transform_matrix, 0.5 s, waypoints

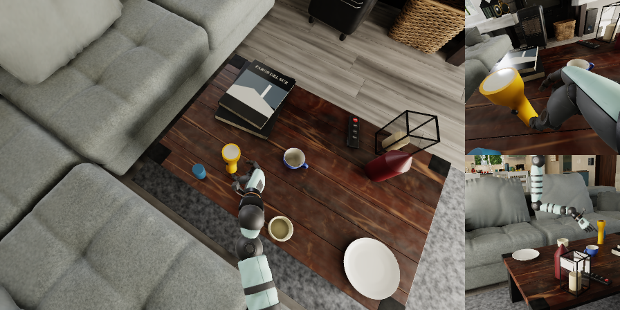R 444 -172 500, 69 18 -70, 17 -98 -8, 39, tips 15 10 125, 24 83 126, 5 43 74, -11 40 65, -27 38 59. Base. Camera 249 -27 1272, 32 -17 -93, -47 -88 0
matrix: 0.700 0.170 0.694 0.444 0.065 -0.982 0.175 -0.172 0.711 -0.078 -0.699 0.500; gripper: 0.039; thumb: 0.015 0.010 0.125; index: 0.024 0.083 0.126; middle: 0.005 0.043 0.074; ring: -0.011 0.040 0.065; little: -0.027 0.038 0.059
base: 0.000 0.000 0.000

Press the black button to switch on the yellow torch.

matrix: 0.702 0.186 0.687 0.493 0.079 -0.980 0.184 -0.159 0.708 -0.075 -0.703 0.490; gripper: 0.042; thumb: 0.015 0.008 0.125; index: 0.024 0.085 0.126; middle: 0.005 0.043 0.075; ring: -0.011 0.040 0.066; little: -0.027 0.038 0.060
